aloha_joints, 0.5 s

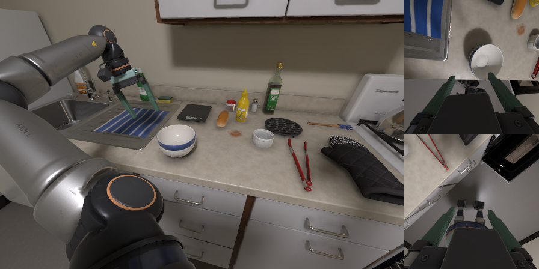R joints 147 -6 -123 51 -25 103 -133, 410 13 1221, 0 0 -100, 0 -100 0, 80. L joints 56 130 -49 82 -54 98 -154, 177 613 1106, 26 -15 -95, 82 -48 30, 80. Torso joints 303. Camera 86 76 1343, 44 71 -55, 85 -52 0
[0.971, 2.270, -0.855, 1.435, -0.935, 1.707, -2.687, 1.00, 2.561, -0.112, -2.155, 0.893, -0.429, 1.798, -2.317, 1.00, 0.303]

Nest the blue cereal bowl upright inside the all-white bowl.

[0.965, 2.270, -0.845, 1.426, -0.933, 1.716, -2.690, 1.00, 2.561, -0.112, -2.155, 0.892, -0.429, 1.798, -2.317, 1.00, 0.303]
